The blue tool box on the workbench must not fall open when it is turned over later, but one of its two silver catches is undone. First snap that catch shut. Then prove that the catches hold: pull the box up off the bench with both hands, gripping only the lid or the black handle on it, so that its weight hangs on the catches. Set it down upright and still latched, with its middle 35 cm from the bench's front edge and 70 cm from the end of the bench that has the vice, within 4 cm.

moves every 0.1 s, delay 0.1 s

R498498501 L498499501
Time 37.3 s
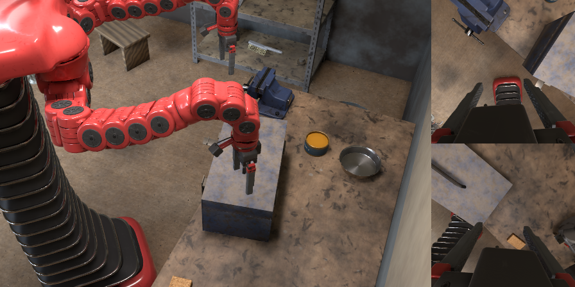C547 R513757453501600500535500406080e464695452 L504766590500600500535500406080e456701601

R503498500501497498500 L500501498497499499500
R510499498503493495500e505507495 L504504494493498498500e501498507
R518500495505489492500 L507506489488497496500
R524501494506486490500 L510508485485496495500
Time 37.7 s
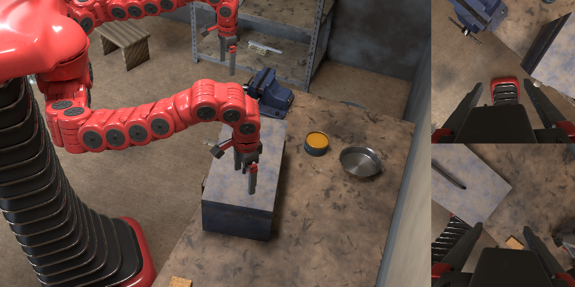C547 R515757453504600502539500408080e464695451 L505767589501600496536496407080e456702602

R526503494507485488500 L511508480483496494500
R528503497507484487492 L511508478481495494490
R528504498508484485500 L510508477481495494500
R527505500508484485495 L509507477480495494492
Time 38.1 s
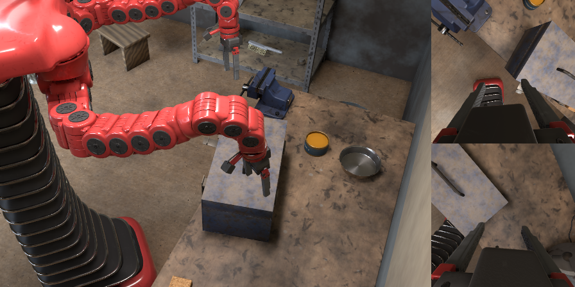C547 R525758451515598512555502416072e466699447 L509770583507597477540476412070e455708606

R524506500508484484500 L508505476480495493500
R524507502507485483493e497518486 L507504476480495494491e489508518
R522509503507486482500e494520487 L506503476481495493500e487505519
R519509504506487482494 L503503478481495494491e485508517
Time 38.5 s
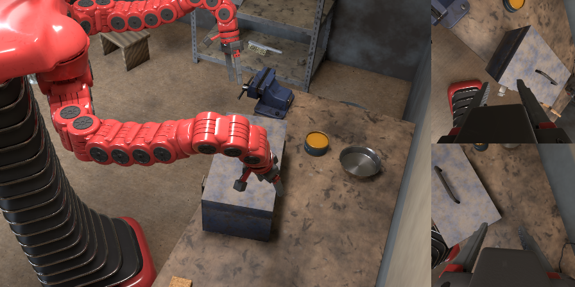C547 R534761451528593525570498428060e466706442 L513772574516589456541454421053e453719610

R517509505505487481500 L500502478480494494500e483533508
R515510506505487480493 L498501477480494494490e483547499
R512514507504488479500 L497502477481494493500e482557487
R508515508503489479500e488549505 L495502479481494493500e481560479
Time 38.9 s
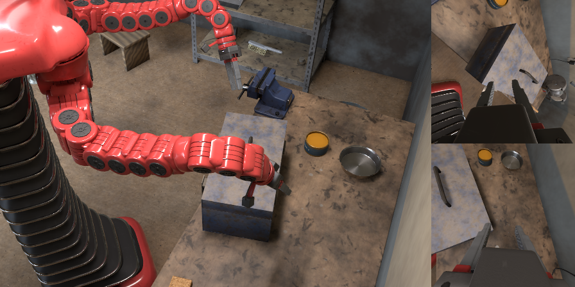C547 R540765452542583536578487439047e464715439 L513773566524576440543436436034e448725614

R503516511501489480494e487552513 L491505479481494494488e480557469
R499514512500489480500e488552521 L487507481481494495500e479554463
R494515515499490481493e489551529 L484510482482493495487e479549454
R491513516498491482500e490545536 L479514484484493496500e479546450
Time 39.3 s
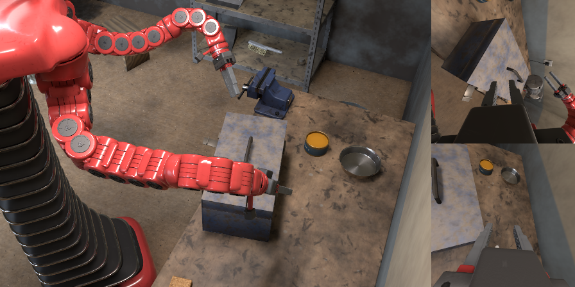C547 R542770456555572543581469450035e459731442 L511775559534559427541421455015e441744604

R489512517497492483500e495539542 L476517485486493498500e480544454
R490509513498494488500e500529533 L480515488490495499500
Re505522520
Re507515506
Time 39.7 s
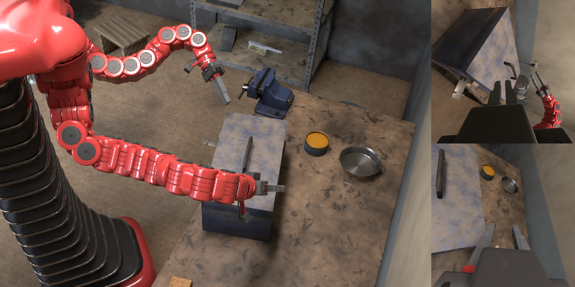C547 R539774460563562547578453457034e457745455 L504780555543546422542414472008e433759588

Re508513498 L498500499
R500499500e507512495
Re505511496
Re503510494 L498498500
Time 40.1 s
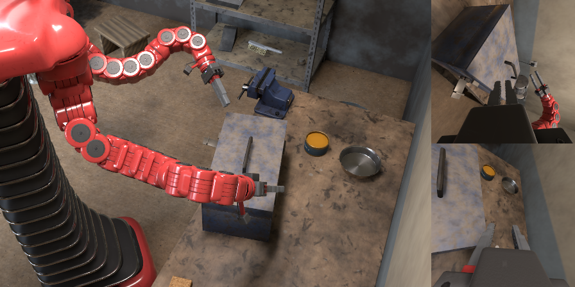C547 R538775460563562547577453458034e459750456 L504780555542546422542414472008e432760587

Re502510494
R498498501e501510491 Le501499501
Re500510489 Le501498502
Re498508488 Le500495502
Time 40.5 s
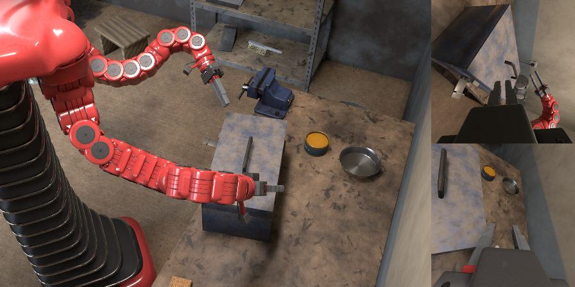C547 R538776461562562547578453458034e460754455 L504780555542546422542414472008e433762587

R499498500e497507487 Le499495503
Re496509485 L498499501e499495503
Re495510481 Le499495503
Re493511478 Le499495502
Re492511474 Le499495502
Re490512471 Le499495502
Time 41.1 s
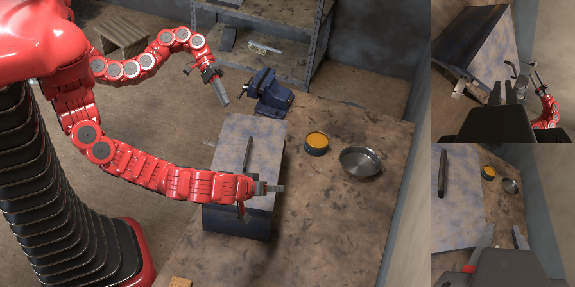C547 R538775461563562547578453458034e460755454 L504780555542546422542414472008e433762587

Re488511468 Le499495502
hold
Re485499472
R495494504 L498500501
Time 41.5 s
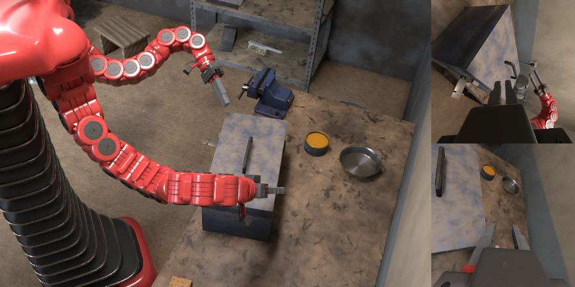C547 R539776460563562547578454457034e459757448 L504780555542546421542414472008e433760587

R497493504e490494487
R497496504499499499494e492495493 L497500501500500500492
R491503510498497494500e483508498 L487509496496497500500e489518489
R482508519496493488500e471524505 L473521491493494501500e475534477
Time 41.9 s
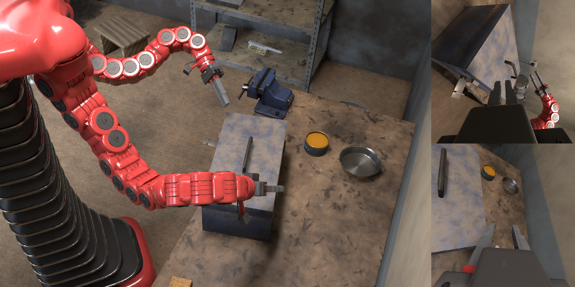C547 R538775460563562547578453459034e455756443 L504780555542546422542414472008e432760587

R471513529494490483500e460538511 L461531488491492502500e461548473
R463513536493489481500 L455536487493493503500e455548476
R459511542494488481500 L454537488495494504500e454544481
R455509546494488482500 L455538489497495505500e453540486
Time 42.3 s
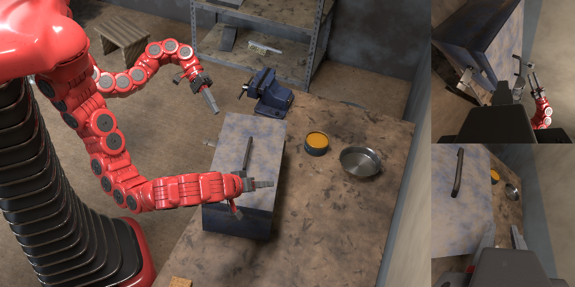C547 R531779468568555549573439469028e443766445 L494789552548540422545412483000e422773580

R455507545495488484500 L457536491498496505500e454536491
R457504542495490485500 L459534490499497506500e456532496
R462501536497492487500 L465527492500498505500e462526500
R469498529498493490500 L470522493500499505500e468520502
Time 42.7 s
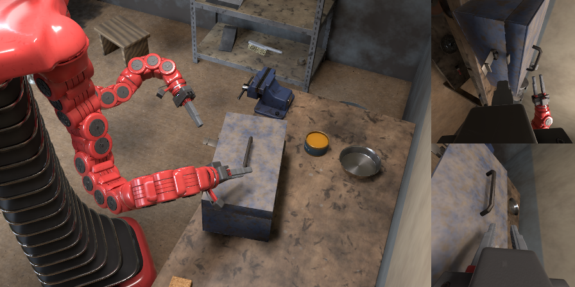C547 R516782483571546554563424483028e427778454 L480801549550540423551415488000e406786576

R479498519499495494500 L481513496e480512503
hold
hold
hold
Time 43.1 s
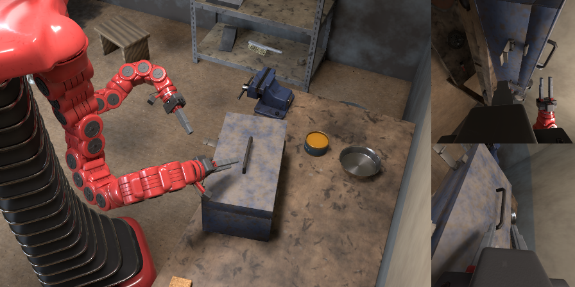C547 R508782491571541557556418488028e419782459 L472807547549542424555417489000e397791576

hold
hold
hold
R497499500 L498499501
R497498501 L497498501
